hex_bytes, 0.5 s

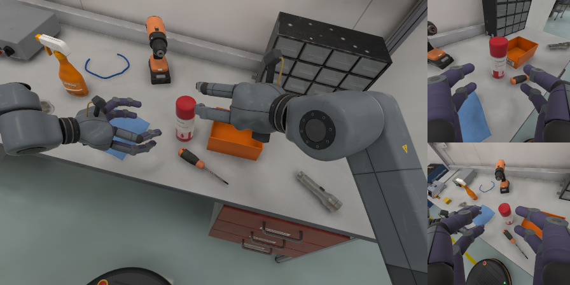R 64 359 359, -44 58 68, 90 27 35, 71, tips 22 -48 176, 22 43 176, -22 43 176, -22 -43 176. L -130 543 411, 72 45 53, 59 0 -81, 97, tips 22 58 176, 22 -58 176, -22 -58 176, -22 58 176. Camera 707, 11 82 55, 99 -14 0

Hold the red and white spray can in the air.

92B7EB9A66546789A278C80076B8168008FD8268008FD8278007048277B386AA2A8AAA2D7A15A7800800800800800800800800800800800800
